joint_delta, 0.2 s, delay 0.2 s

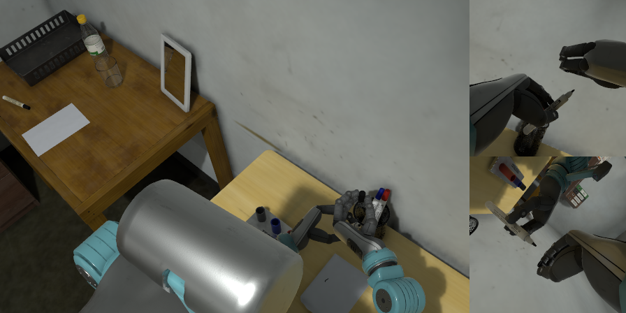R joints 14 13 -22 128 51 -41 -116, 494 -22 997, 96 29 0, -29 96 1, 9, tips 16 33 125, 20 57 125, 4 57 125. L joints 2 8 -32 112 -44 -11 110, 478 -13 898, 50 -84 -21, -83 -40 -39, 11, tips 15 -33 124, 21 -58 125, 5 -58 125. Torso joints 262. Base. Camera 1 -228 1836, 42 47 -78, 60 -79 -16

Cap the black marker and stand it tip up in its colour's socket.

R500500500501500500500491t501518494i500488496m500495498 L495404549454585529577489t500488496i500507498m500505498 B500500500
